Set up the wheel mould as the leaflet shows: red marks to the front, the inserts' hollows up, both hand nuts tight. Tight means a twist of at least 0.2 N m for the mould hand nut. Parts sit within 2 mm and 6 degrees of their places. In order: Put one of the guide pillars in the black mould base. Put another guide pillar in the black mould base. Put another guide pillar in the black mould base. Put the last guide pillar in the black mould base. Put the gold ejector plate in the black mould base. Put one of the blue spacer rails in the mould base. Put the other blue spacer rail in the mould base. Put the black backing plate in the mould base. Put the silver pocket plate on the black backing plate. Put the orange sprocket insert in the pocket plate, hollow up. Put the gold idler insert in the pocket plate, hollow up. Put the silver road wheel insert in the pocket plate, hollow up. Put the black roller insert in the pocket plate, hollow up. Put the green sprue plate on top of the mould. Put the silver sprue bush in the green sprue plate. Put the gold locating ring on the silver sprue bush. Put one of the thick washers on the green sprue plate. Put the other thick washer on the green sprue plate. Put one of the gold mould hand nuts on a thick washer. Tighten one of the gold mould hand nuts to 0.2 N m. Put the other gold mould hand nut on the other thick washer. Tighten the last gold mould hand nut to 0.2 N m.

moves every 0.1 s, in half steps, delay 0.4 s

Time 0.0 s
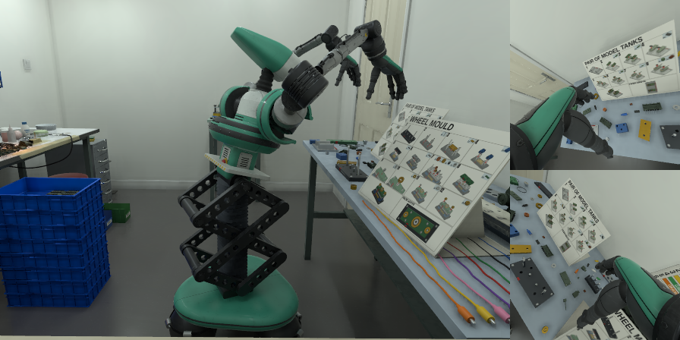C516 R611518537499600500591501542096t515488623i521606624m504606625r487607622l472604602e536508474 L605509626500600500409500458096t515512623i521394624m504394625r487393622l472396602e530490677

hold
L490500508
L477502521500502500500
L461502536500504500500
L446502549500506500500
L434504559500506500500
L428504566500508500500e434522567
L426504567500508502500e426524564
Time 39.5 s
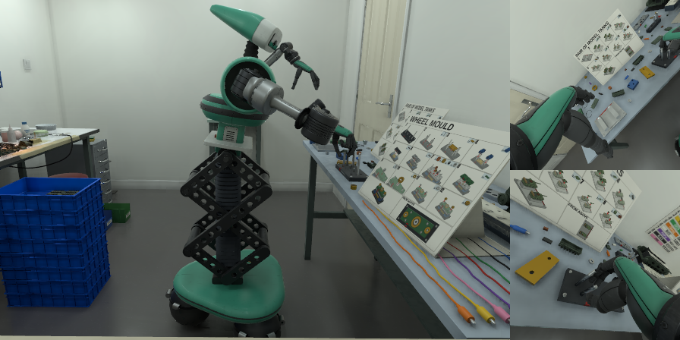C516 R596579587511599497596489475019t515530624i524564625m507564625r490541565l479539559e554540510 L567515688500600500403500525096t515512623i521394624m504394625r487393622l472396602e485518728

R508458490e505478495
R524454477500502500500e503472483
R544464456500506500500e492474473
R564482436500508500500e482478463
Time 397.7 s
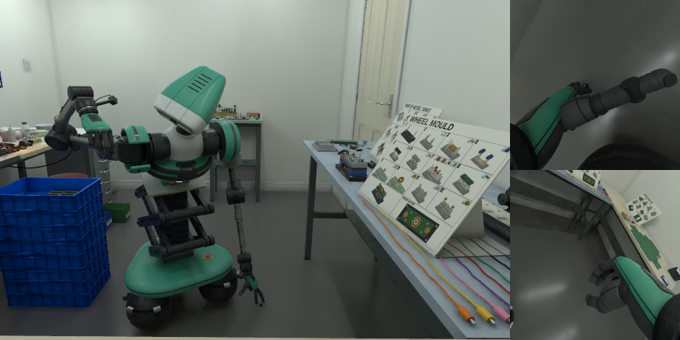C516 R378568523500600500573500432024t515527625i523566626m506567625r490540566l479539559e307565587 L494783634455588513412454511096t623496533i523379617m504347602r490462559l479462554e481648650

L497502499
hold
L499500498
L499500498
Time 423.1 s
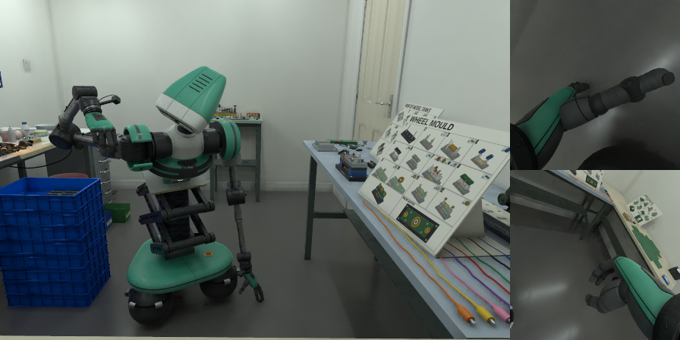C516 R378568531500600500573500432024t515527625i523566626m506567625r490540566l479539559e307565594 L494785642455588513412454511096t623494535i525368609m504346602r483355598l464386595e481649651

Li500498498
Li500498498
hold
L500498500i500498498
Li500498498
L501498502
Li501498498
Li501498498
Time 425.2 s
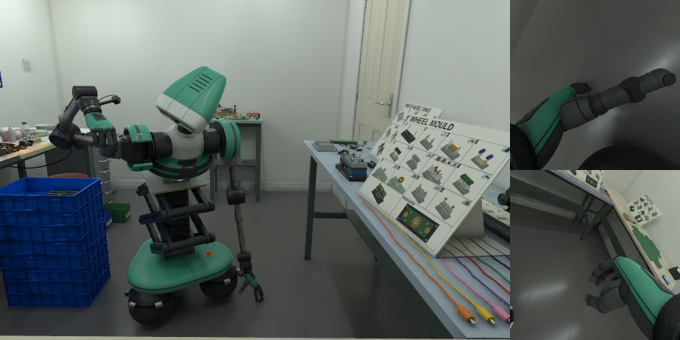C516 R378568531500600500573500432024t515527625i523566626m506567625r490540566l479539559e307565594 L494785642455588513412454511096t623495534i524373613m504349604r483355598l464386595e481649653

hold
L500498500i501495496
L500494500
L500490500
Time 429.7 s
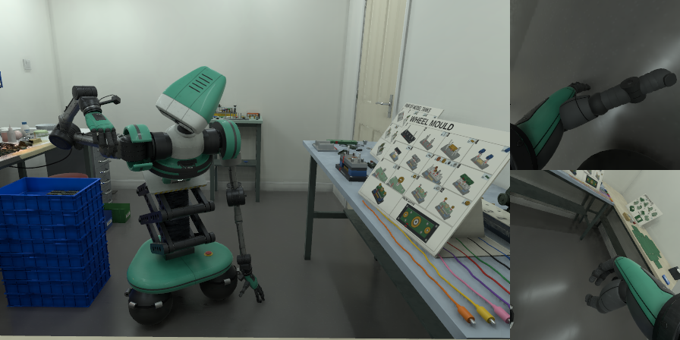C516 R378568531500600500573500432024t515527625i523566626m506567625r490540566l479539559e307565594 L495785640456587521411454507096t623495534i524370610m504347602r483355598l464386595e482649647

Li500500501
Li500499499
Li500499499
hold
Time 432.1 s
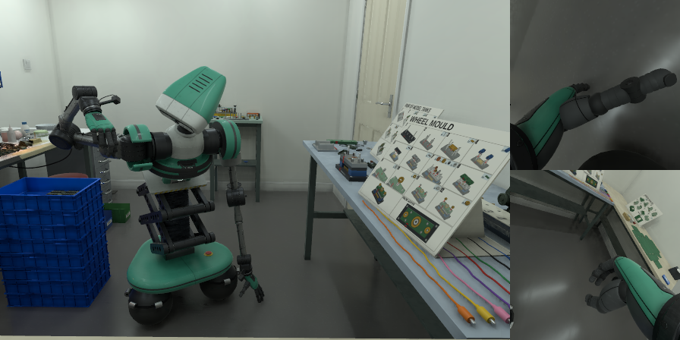C516 R378568531500600500573500432024t515527625i523566626m506567625r490540566l479539559e307565594 L495785640456588521411454507096t623495534i524368609m505353608r483355598l464386595e482649648

L502488499m498500500
L500486500
L500484500i500501501
L500482500
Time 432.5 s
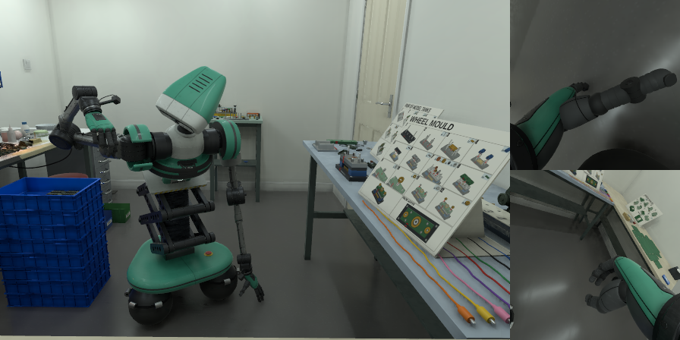C516 R378568531500600500573500432024t515527625i523566626m506567625r490540566l479539559e307565594 L495783640456587521411454507096t623495534i524366607m506350605r483355598l464386595e481649654

L500482500m500501501
L501484502i501499499
L500490500
L500496500i501498498
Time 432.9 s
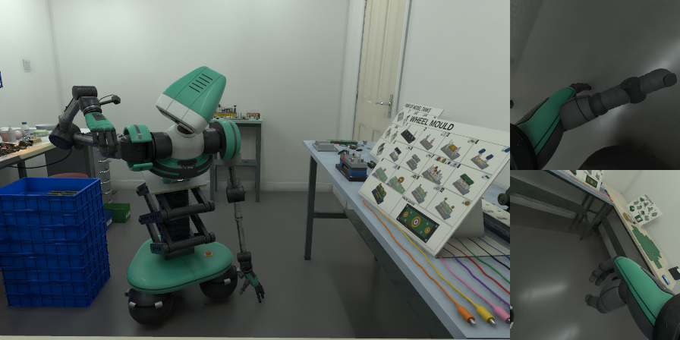C516 R378568531500600500573500432024t515527625i523566626m506567625r490540566l479539559e307565594 L495780640456587521411454507096t623495534i524368609m505350606r483355598l464386595e480647661

Li500498498
Li500498498
Li500498499m500501501
L500504500
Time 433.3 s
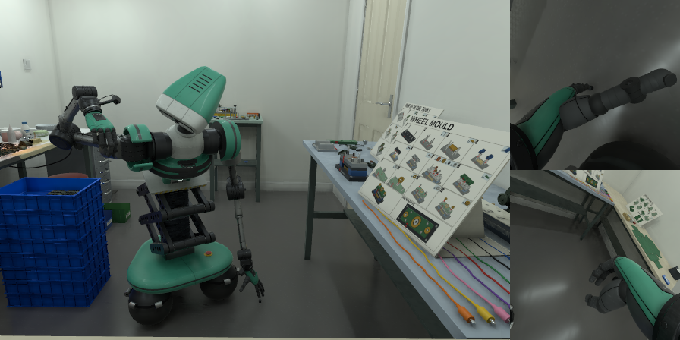C516 R378568531500600500573500432024t515527625i523566626m506567625r490540566l479539559e307565594 L495777640456587521411454507096t623495534i525368609m505351606r483355598l464386595e480647665

L500512500i500499499
L500516500i500501501
L499514498i500501501
L499510498
hold
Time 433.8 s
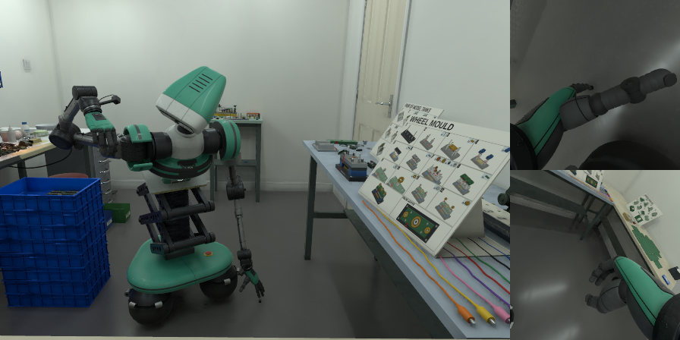C516 R378568531500600500573500432024t515527625i523566626m506567625r490540566l479539559e307565594 L495778640456587521412454507096t623495534i525367608m505351607r483355598l464386595e480647663

L500500500
hold
Li500501501m500496496
Li499509506m500495495
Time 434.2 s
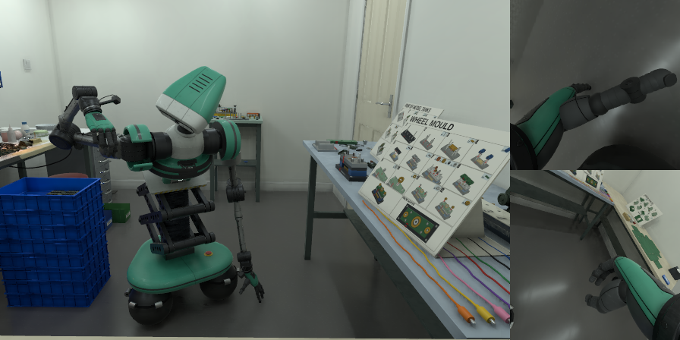C516 R378568531500600500573500432024t515527625i523566626m506567625r490540566l479539559e307565594 L495781640456587521412454507096t623495534i525368609m505352607r483355598l464386595e481648659

Lm500496495
hold
hold
Li499501501
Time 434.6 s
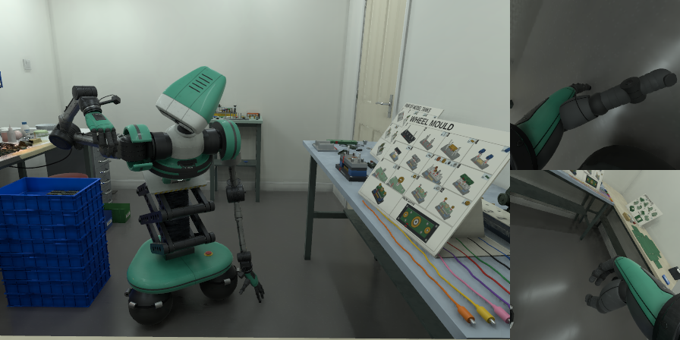C516 R378568531500600500573500432024t515527625i523566626m506567625r490540566l479539559e307565594 L495781640456587521412454507096t623496534i524371611m505348604r483355598l464386595e480648659

hold
hold
hold
hold
Li501493495
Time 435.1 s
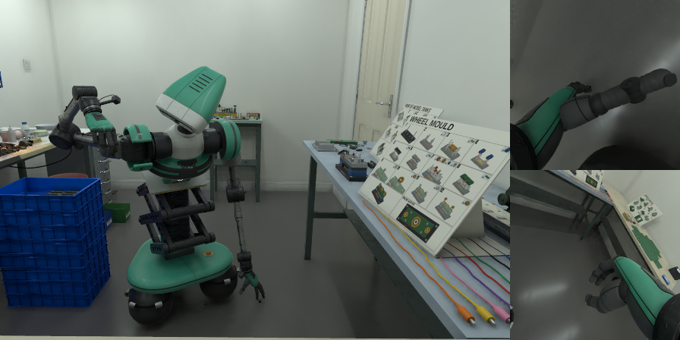C516 R378568531500600500573500432024t515527625i523566626m506567625r490540566l479539559e307565594 L495781640456587521411454507096t623496534i523377616m505347602r483355598l464386595e480648659

hold
hold
hold
hold
hold
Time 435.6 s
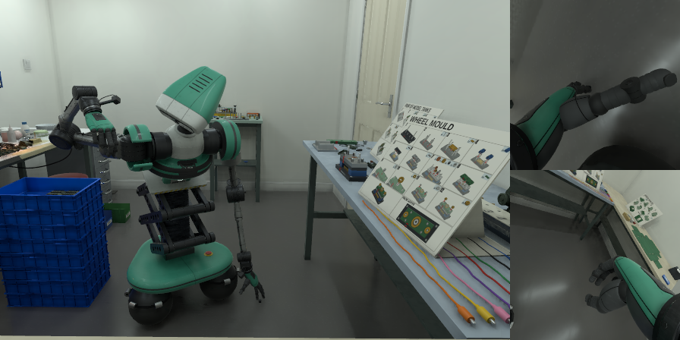C516 R378568531500600500573500432024t515527625i523566626m506567625r490540566l479539559e307565594 L495781640456587521411454507096t623496534i523373613m505347602r483355598l464386595e480648659

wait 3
L496502502
L494506505
L493510503
L495510502
L496510502
L500510500
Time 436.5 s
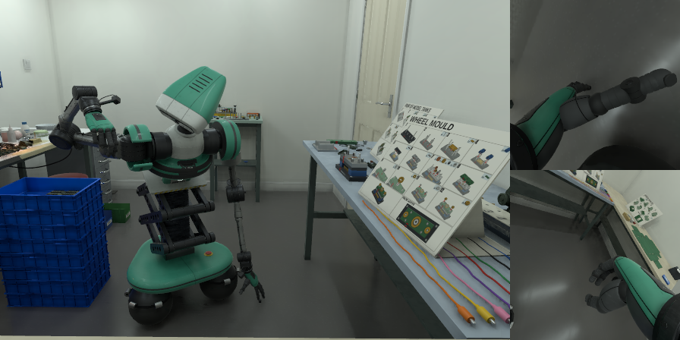C516 R378568531500600500573500432024t515527625i523566626m506567625r490540566l479539559e307565594 L494781640456587521412454507096t623496534i524371611m505347602r483355598l464386595e480648658

L499510498
L500506500
L497504499
hold
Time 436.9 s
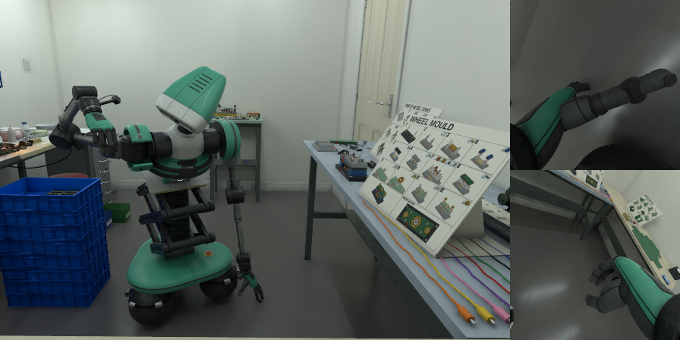C516 R378568531500600500573500432024t515527625i523566626m506567625r490540566l479539559e307565594 L493784641456587521412454507096t623496534i524371611m505347602r483355598l464386595e480649652

hold
hold
hold
hold
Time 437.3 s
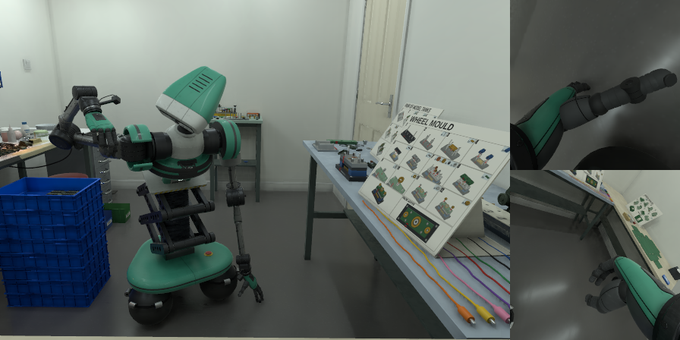C516 R378568531500600500573500432024t515527625i523566626m506567625r490540566l479539559e307565594 L493785640456587521412454507096t623496534i524371611m505347602r483355598l464386595e481649646

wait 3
Li502493494
hold
hold
Li500496496
Li499496496m500501502
Li498496496m501503504
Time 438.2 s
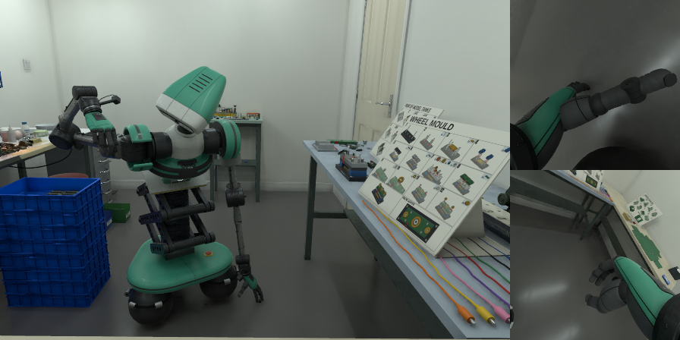C516 R378568531500600500573500432024t515527625i523566626m506567625r490540566l479539559e307565594 L493785641456587521411454507096t623496534i525368608m505347602r483355598l464386595e481649646

Lm501504505
Li497500499m503504505
Li496501501m504503503
Li496503503m506502502
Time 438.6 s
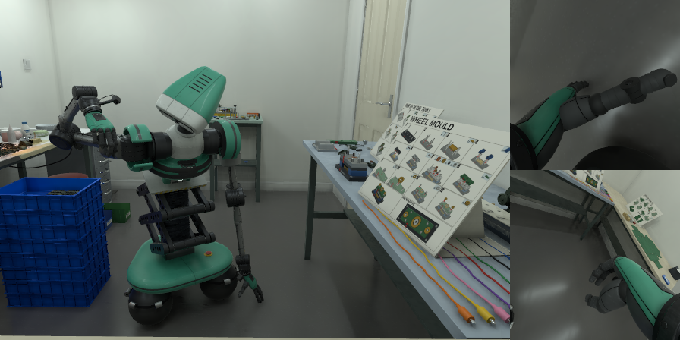C516 R378568531500600500573500432024t515527625i523566626m506567625r490540566l479539559e307565594 L493785641456587521411454507096t623496534i526363604m503346601r483355598l464386595e481649646

Li495504504m507501500
Lm508499499
Li496500500m507499497
Li498496496m503499498
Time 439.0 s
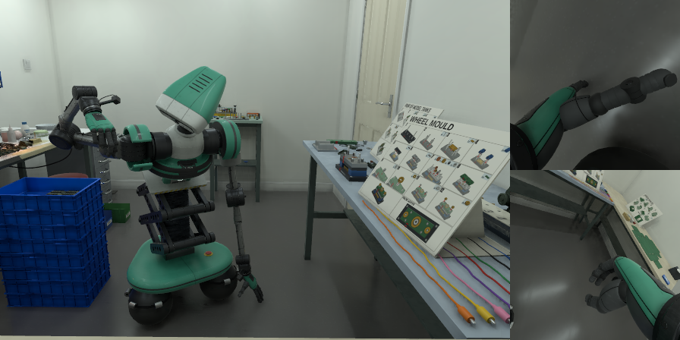C516 R378568531500600500573500432024t515527625i523566626m506567625r490540566l479539559e307565594 L493785640456588521411454507096t623496534i526363604m503348604r483355598l464386595e481649646

Li502496497m496499499
Li504498498m494500500
hold
L500496500m498501501
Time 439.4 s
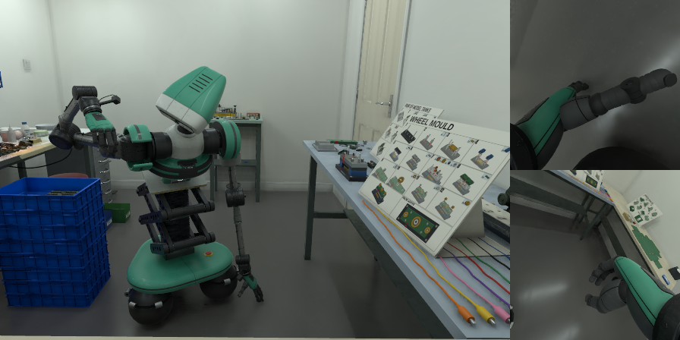C516 R378568531500600500573500432024t515527625i523566626m506567625r490540566l479539559e307565594 L493785641456588521411454507096t623496534i521366607m511347602r483355598l464386595e481649646

L500490500
L501484502
L500480500
L500484500m499500500
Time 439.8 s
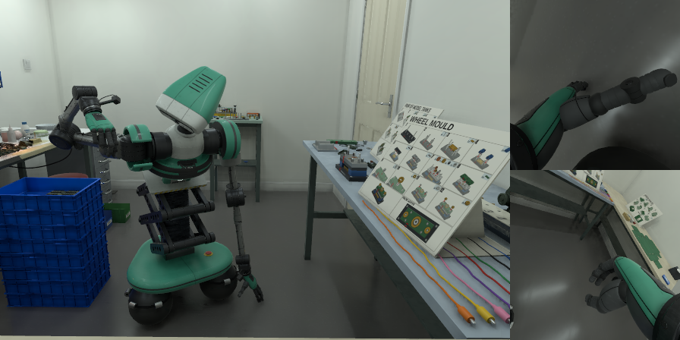C516 R378568531500600500573500432024t515527625i523566626m506567625r490540566l479539559e307565594 L493785640456587521411454507096t623496534i525364605m505347601r483355598l464386595e481649648

hold
hold
hold
hold
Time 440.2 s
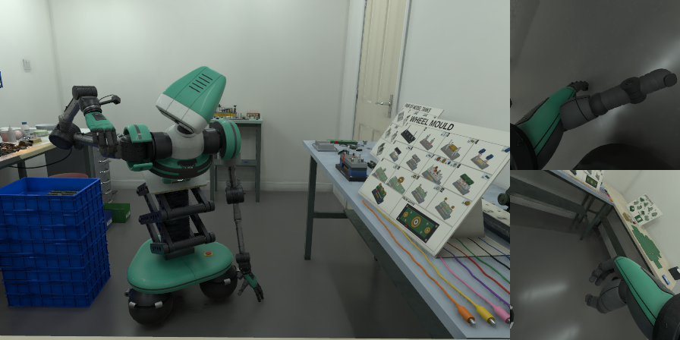C516 R378568531500600500573500432024t515527625i523566626m506567625r490540566l479539559e307565594 L493782640456587521411454507096t623496534i525364605m505347602r483355598l464386595e479648659

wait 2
Li499506505
Li499505505
Li499505505
Li499506505
Li499508506
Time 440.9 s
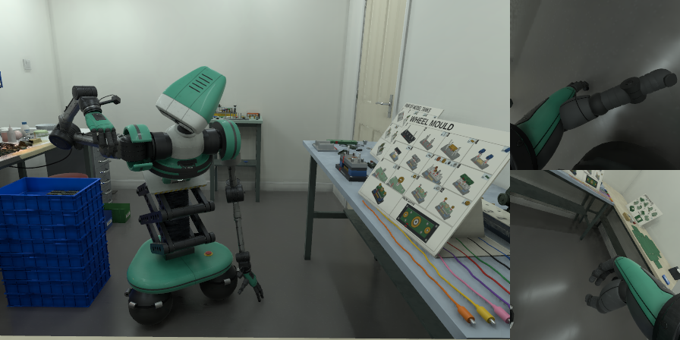C516 R378568531500600500573500432024t515527625i523566626m506567625r490540566l479539559e307565594 L493781640456587521411454507096t623496534i525365606m504347602r483355598l464386595e479648659

hold
hold
hold
hold
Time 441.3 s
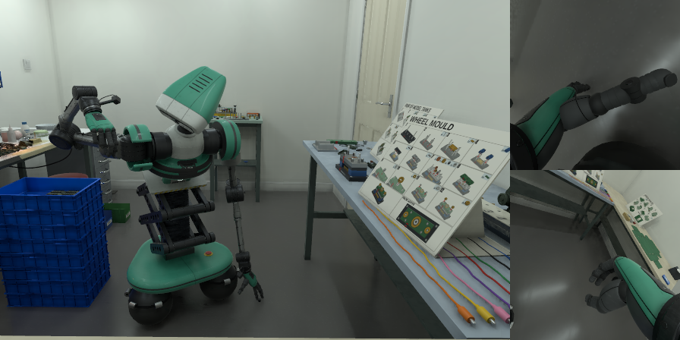C516 R378568531500600500573500432024t515527625i523566626m506567625r490540566l479539559e307565594 L493781640456587521411454507096t623496534i524373613m504347602r483355598l464386595e479648659

Li501495496
hold
Li501494496
Li500494496
hold
Li500496497
Li500499499
hold
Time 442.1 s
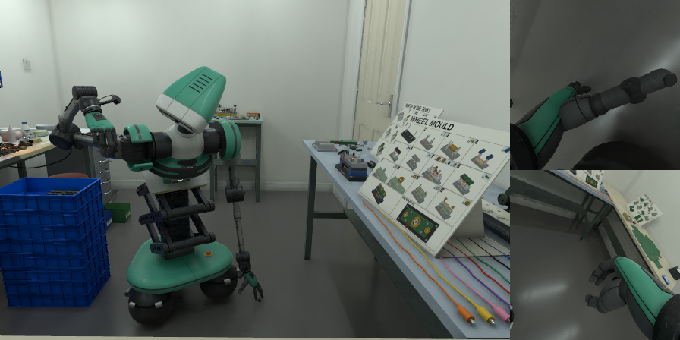C516 R378568531500600500573500432024t515527625i523566626m506567625r490540566l479539559e307565594 L493781640456587521411454507096t623496534i524373613m504347602r483355598l464386595e479648659

hold
L500500504
L499500507
L498500510
L499502507
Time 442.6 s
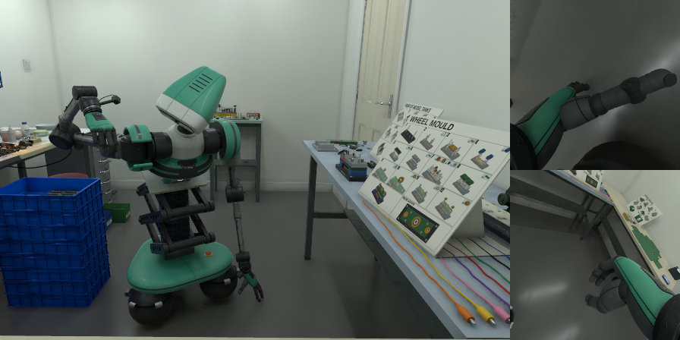C516 R378568531500600500573500432024t515527625i523566626m506567625r490540566l479539559e307565594 L493781640456587521411454507096t623496534i524369610m504347602r483355598l464386595e479648659

hold
L498504501
L500506500
L500510500
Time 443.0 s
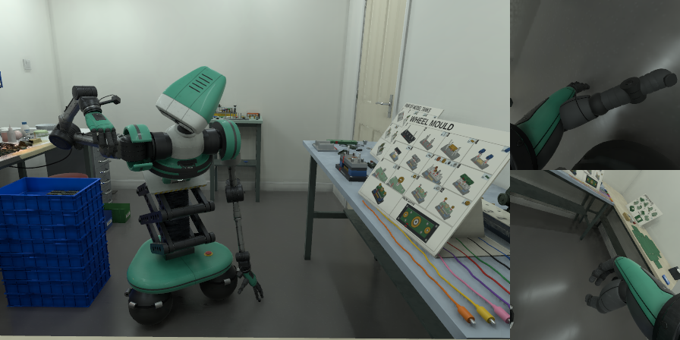C516 R378568531500600500573500432024t515527625i523566626m506567625r490540566l479539559e307565594 L493781642456587521411454507096t623496534i524369610m504347602r483355598l464386595e479648659

L500510500
L500508500
L499506498
hold
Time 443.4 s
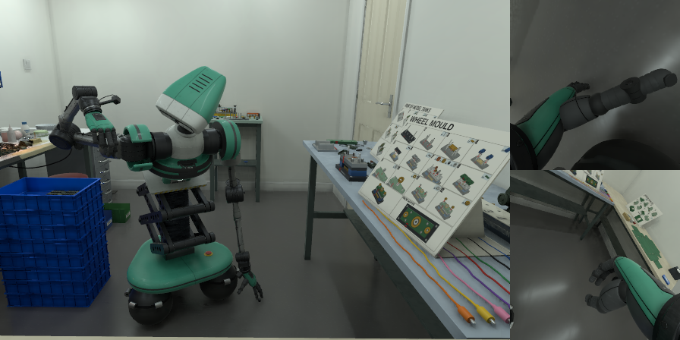C516 R378568531500600500573500432024t515527625i523566626m506567625r490540566l479539559e307565594 L493783642456587521411454507096t623496534i524369610m504347602r483355598l464386595e480649656

hold
hold
hold
hold
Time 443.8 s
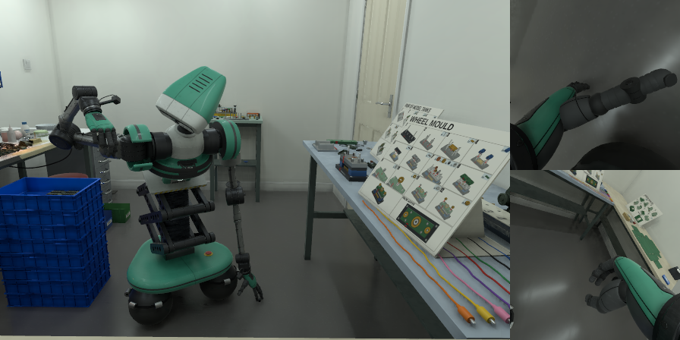C516 R378568531500600500573500432024t515527625i523566626m506567625r490540566l479539559e307565594 L492785642456587521412454507096t623496534i524369610m504347602r483355598l464386595e480649651

hold
hold
hold
L500502500
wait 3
Lm500504504
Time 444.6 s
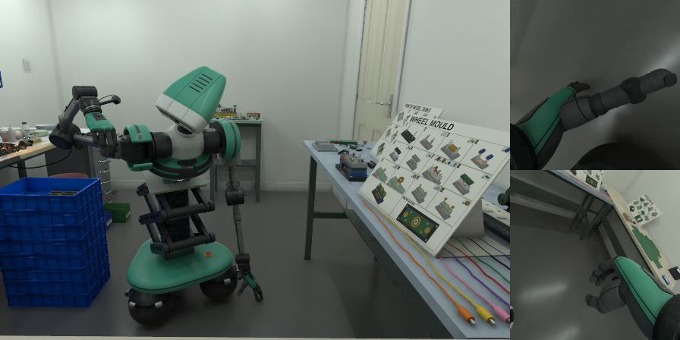C516 R378568531500600500573500432024t515527625i523566626m506567625r490540566l479539559e307565594 L492785642456587521411454507096t623496534i524369610m504347602r483355598l464386595e480649650

hold
hold
Lm501502503
Li500499499m501503504
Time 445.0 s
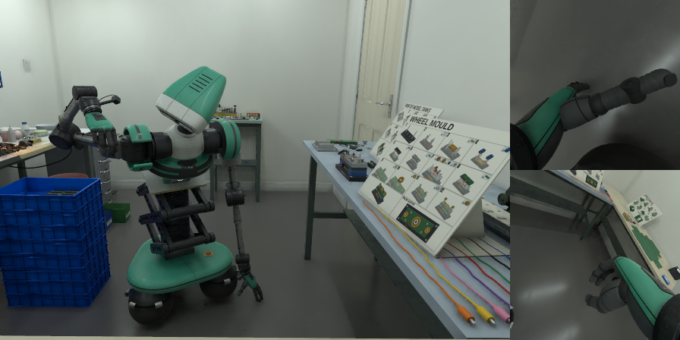C516 R378568531500600500573500432024t515527625i523566626m506567625r490540566l479539559e307565594 L492785642456587521411454507096t623496534i524369610m504348602r483355598l464386595e480649649

Li501498499m502503504
Lm502503504
Li500497498m503503503
Li498497498m503500499
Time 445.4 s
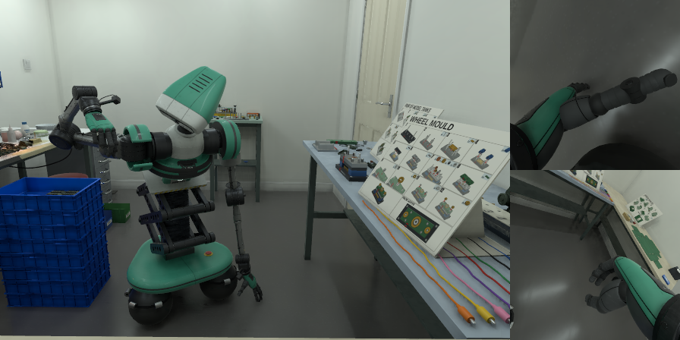C516 R378568531500600500573500432024t515527625i523566626m506567625r490540566l479539559e307565594 L492785642456588521411454507096t623496534i524369610m504350606r483355598l464386595e480649649

Li497498498m503497496
Li495497497m502497496
L500500500i495497497m502498497
Li496499499m500500499
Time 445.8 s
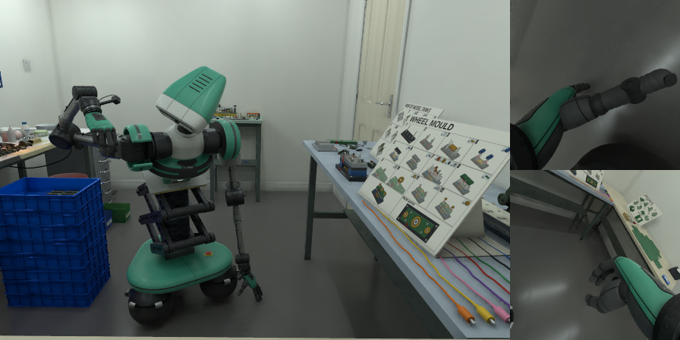C516 R378568531500600500573500432024t515527625i523566626m506567625r490540566l479539559e307565594 L493785642456588521411454507096t623496534i526368609m504351607r483355598l464386595e480649650

Li498501501m500504504
Li500503502m499506507
Li503504503m499504505
Li506502501m500503504
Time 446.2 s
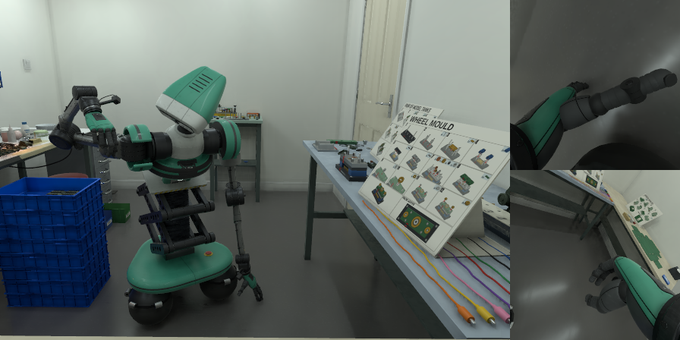C516 R378568531500600500573500432024t515527625i523566626m506567625r490540566l479539559e307565594 L492785642456587521411454507096t623496534i522367607m505347601r483355598l464386595e480649649

Li506499500m501504504
Li501498499m501501501
Li498498499m500499499
hold
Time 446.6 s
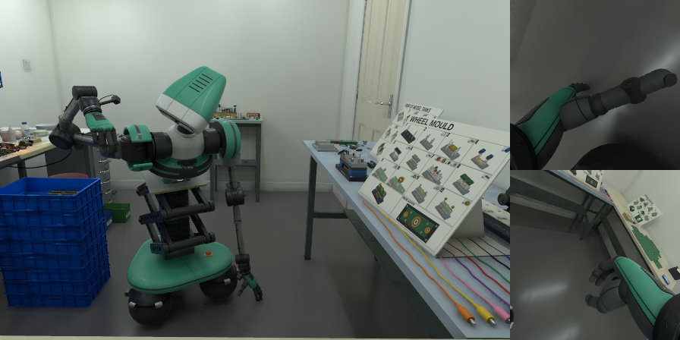C516 R378568531500600500573500432024t515527625i523566626m506567625r490540566l479539559e307565594 L492785642456587521411454507096t623496534i525371611m504351607r483355598l464386595e480649649

Li498499499m500498498
L500498500i499499499
L500496500i500498498
L501492502
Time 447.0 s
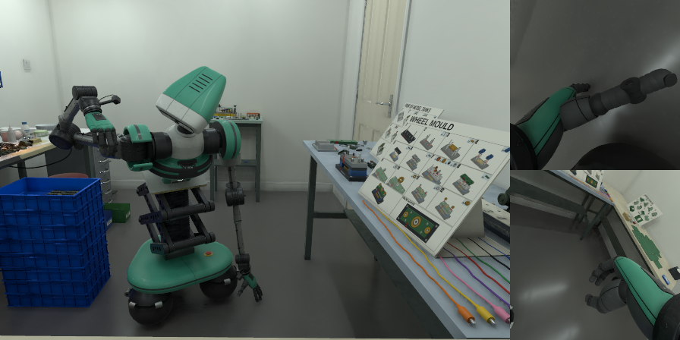C516 R378568531500600500573500432024t515527625i523566626m506567625r490540566l479539559e307565594 L492785642456587521411454507096t623496534i525368609m504351607r483355598l464386595e480649649

L502488499
L501486502i500497497
L500484500
L500486500
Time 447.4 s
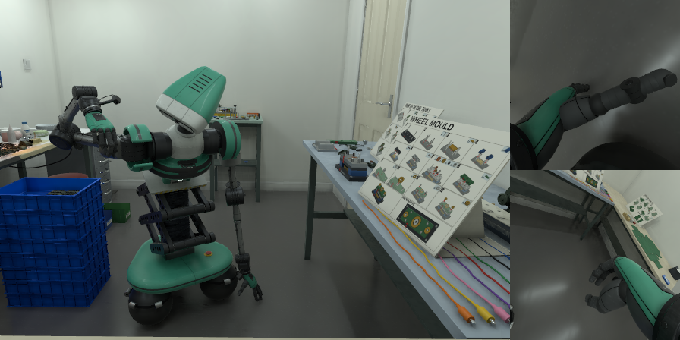C516 R378568531500600500573500432024t515527625i523566626m506567625r490540566l479539559e307565594 L492784642456587521411454507096t623496534i525369610m504350606r483355598l464386595e480649653

L500488500
L500492500
hold
hold
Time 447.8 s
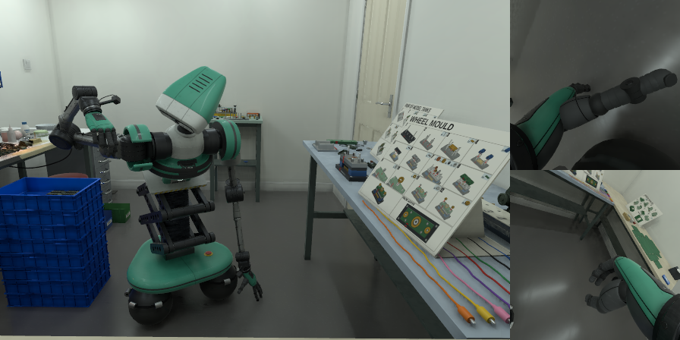C516 R378568531500600500573500432024t515527625i523566626m506567625r490540566l479539559e307565594 L493781642456587521411454507096t623496534i524369610m504350606r483355598l464386595e479648660

hold
Li500497498m500496496
Li499500500
Li500501501
Li500504503
hold
